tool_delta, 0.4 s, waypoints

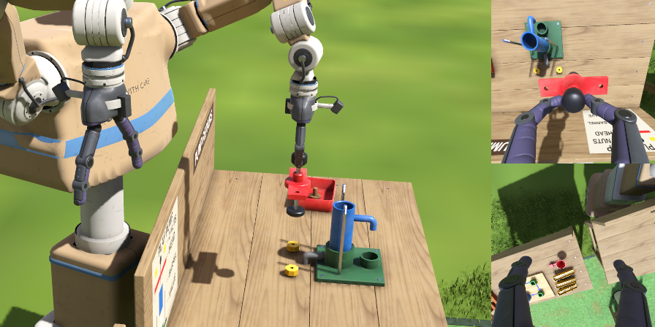R -186 506 1109, 3 100 -1, 44 0 90, 126, tips 0 -74 146, 0 74 147. L 142 689 1647, 0 100 0, -8 0 -100, 28, tips 0 23 145, 0 -22 146. Base. Camera 1034, 1 40 92, 100 -3 0

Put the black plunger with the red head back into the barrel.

R499501500500500500500 L606381500500500500485t500474488i500538480 B500500500
